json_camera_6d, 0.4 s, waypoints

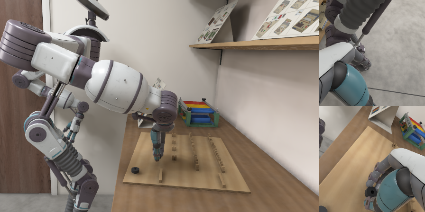R -7 191 949, -6 97 23, 7 -22 97, 20, tips 22 38 153, 33 79 154, 8 78 154. L -684 228 1751, -66 71 25, -37 -60 71, 119, tips 21 14 152, 30 -130 154, 6 -130 154. Base. Camera 1280, 6 -97 -23
{"right": {"position": [-0.007, 0.191, 0.949], "rotation": [-0.996, -0.074, 0.056, 0.071, -0.225, 0.972], "gripper": 0.020, "thumb": [0.022, 0.038, 0.153], "index": [0.033, 0.079, 0.154], "middle": [0.008, 0.078, 0.154]}, "left": {"position": [-0.684, 0.228, 1.751], "rotation": [-0.649, -0.378, -0.660, -0.375, -0.596, 0.710], "gripper": 0.119, "thumb": [0.021, 0.014, 0.152], "index": [0.030, -0.130, 0.154], "middle": [0.006, -0.130, 0.154]}, "base": [0.000, 0.000, 0.000]}

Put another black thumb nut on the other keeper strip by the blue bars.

{"right": {"position": [0.026, 0.128, 1.076], "rotation": [-0.967, -0.110, 0.230, 0.248, -0.205, 0.947], "gripper": 0.005, "thumb": [0.023, 0.057, 0.147], "index": [0.033, 0.070, 0.152], "middle": [0.008, 0.068, 0.150]}, "left": {"position": [-0.684, 0.228, 1.752], "rotation": [-0.649, -0.379, -0.660, -0.375, -0.596, 0.710], "gripper": 0.119, "thumb": [0.021, 0.014, 0.152], "index": [0.030, -0.130, 0.154], "middle": [0.006, -0.130, 0.154]}, "base": [0.000, 0.000, 0.000]}
